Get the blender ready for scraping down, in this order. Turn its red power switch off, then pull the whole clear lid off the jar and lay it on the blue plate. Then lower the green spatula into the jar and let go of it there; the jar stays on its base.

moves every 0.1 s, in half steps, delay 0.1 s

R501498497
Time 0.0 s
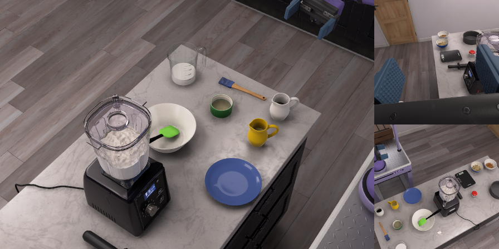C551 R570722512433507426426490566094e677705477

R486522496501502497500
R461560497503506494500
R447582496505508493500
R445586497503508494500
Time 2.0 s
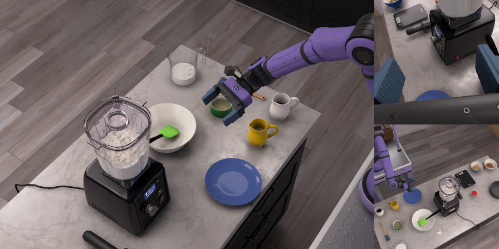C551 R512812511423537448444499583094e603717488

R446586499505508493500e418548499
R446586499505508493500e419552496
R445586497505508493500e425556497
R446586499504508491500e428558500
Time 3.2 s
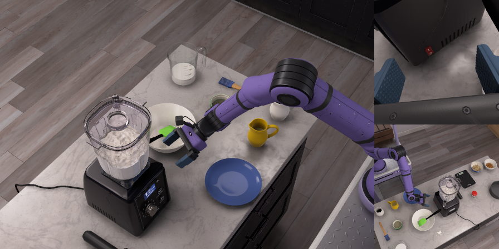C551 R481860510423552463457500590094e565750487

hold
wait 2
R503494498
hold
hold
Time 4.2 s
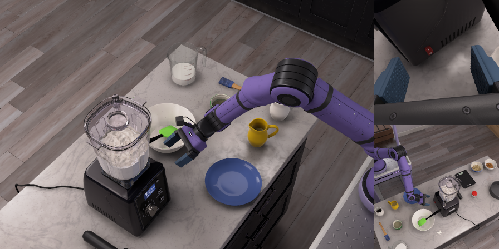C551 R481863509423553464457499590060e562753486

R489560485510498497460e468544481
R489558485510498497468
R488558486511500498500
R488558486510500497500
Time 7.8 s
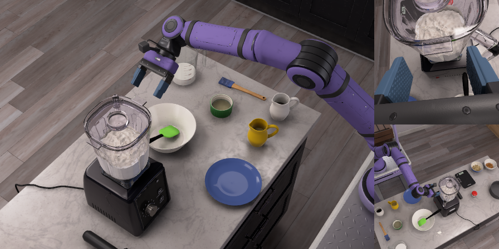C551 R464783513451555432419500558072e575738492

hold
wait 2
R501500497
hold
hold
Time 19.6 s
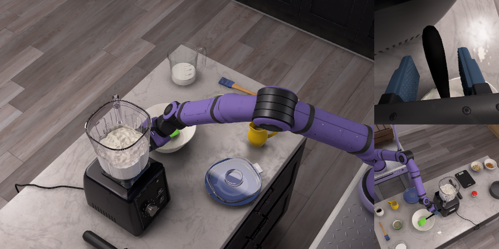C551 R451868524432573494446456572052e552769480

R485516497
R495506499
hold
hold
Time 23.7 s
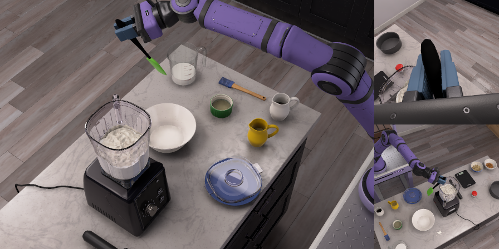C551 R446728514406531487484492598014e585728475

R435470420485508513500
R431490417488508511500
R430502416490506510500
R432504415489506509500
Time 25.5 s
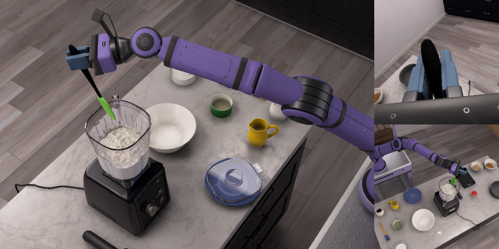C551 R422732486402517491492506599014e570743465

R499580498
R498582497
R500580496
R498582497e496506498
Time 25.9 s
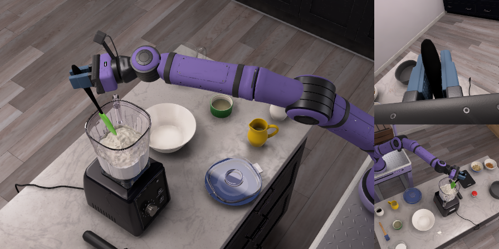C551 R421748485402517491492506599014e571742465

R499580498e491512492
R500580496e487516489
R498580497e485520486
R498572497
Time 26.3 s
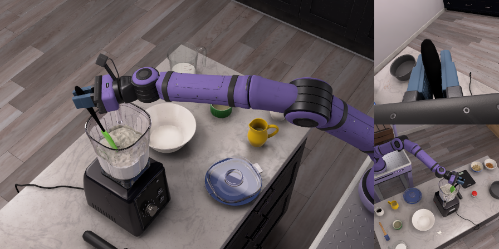C551 R420768484402517490491506599014e568745463

R501554497
R503540498
R504532500
R503522501
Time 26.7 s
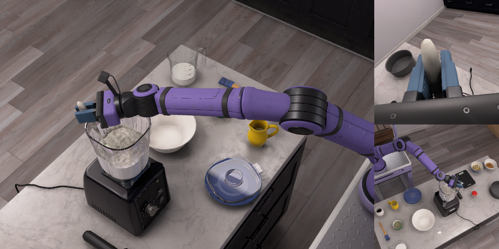C551 R419778484402517490491506599014e566748461

hold
hold
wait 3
R504498500
hold
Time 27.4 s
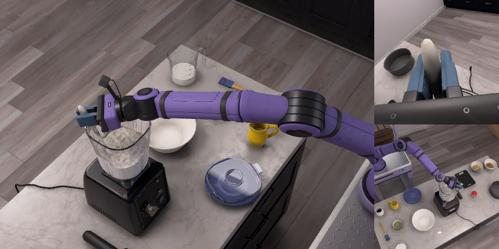C551 R419780484402517490491506599014e566749460

hold
R503498501501500502530
hold
hold
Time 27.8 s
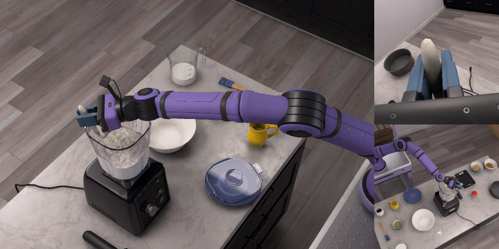C551 R419781484402517490491506599037e566749460

hold
R506492499
R519476501
R531458501500500500540
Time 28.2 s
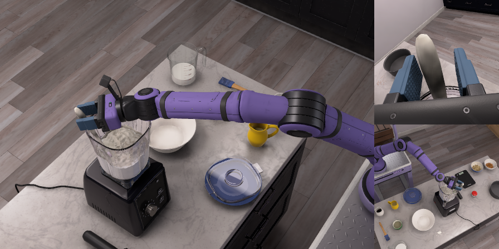C551 R421779484402517490491506599044e567747460

R538448501499500498540
R538448501501500497535
R545438502504496495500e543454510
R552430502507492492500e550450515
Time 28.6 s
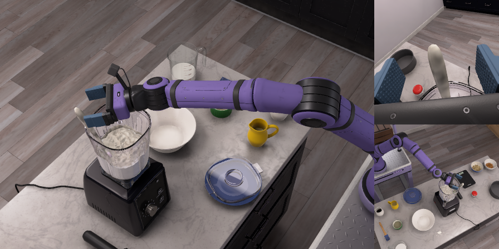C551 R429767485402519490490505599094e576738462

R558424504506490490500e555448519
R558428504506490487500e550454515
R557426502506490487500e546462508
R551430500507490489500e540470502
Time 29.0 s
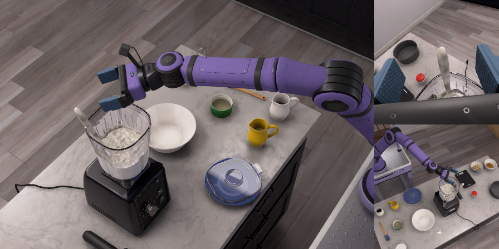C551 R441751486405528484483501599094e587727464

R533456502505494493500
hold
hold
hold
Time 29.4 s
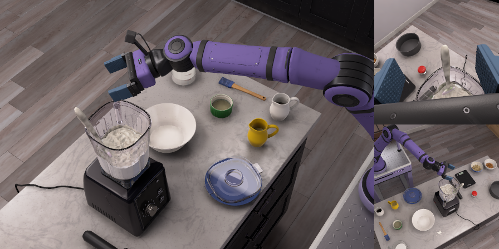C551 R444746486407531482481500598094e590725464

hold
hold
hold
hold
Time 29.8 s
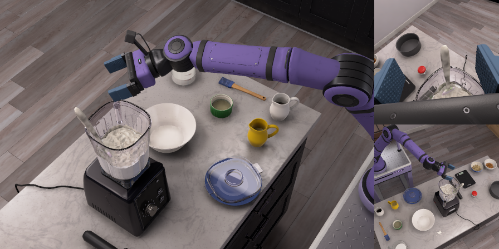C551 R444746486407531482481500598094e590725464

R504496500
hold
hold
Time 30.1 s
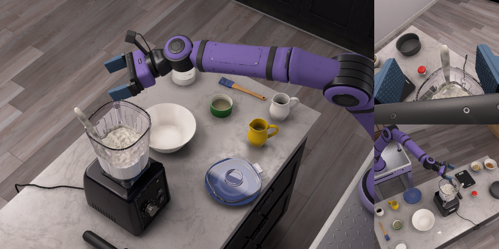C551 R445746486407531482481500598094e591725464

hold
hold
hold
hold
R502498499
done
